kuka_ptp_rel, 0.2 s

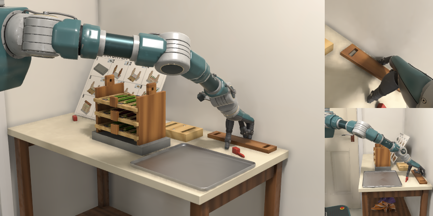R joints 78 56 -115 53 84 -19 29, 647 -504 798, 6 -2 -100, 96 -29 7, 96, tips 15 -12 123, 24 108 123, 6 111 124, -10 40 66, -22 39 60. Torso joints 703. Base. Camera -942 -1022 1342, 86 44 -25, 46 -89 0

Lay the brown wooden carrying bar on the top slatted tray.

PTP_REL {A1 0.89, A2 1.47, A3 -1.09, A4 3.10, A5 -4.23, A6 0.26, A7 4.58}
GRIP(95.6)
SET_index({index_x -1.0, index_y -1.3, index_z 0.1})
SET_middle({middle_x 0.1, middle_y -1.5, middle_z 0.9})
SET_base({forward 0.1, left 0.0, turn_left 0.05})
